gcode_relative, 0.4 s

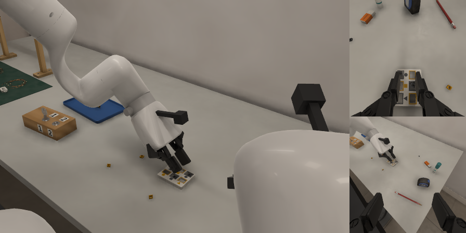R 353 -327 274, 58 56 -59, 70 -72 -1, 89. L 501 -11 55, 8 -71 -70, -99 -11 0, 30. Camera 9 -445 556, 64 58 -50, 68 -73 2

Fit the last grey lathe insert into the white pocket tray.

T1 G91 G1 X0.0 Y0.1 Z0.0
T2 G91 G1 X76.4 Y-33.1 Z10.4 A-1.8 B-0.5 C2.8 S29.5
